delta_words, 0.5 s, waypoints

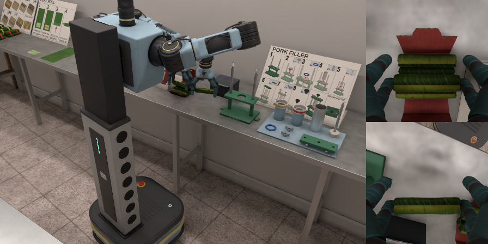R 104 763 1424, 0 100 -1, -97 0 23, 93, tips 19 -55 131, 19 55 131, -19 55 131, -19 -55 131. L -18 798 1572, -8 99 -11, -83 0 55, 93, tips 19 55 131, 19 -54 131, -19 -55 131, -19 55 131. Base. Camera 1639, 0 55 83, 100 0 0

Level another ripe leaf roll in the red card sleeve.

R right 0 tipaway 0 close 1t500501500i500500500m500497500r500503500 L right 3 up 11 away 3 tipnear 9 tipleft 5 open 1t500500501i500500500m500506501r500494501 B500500500
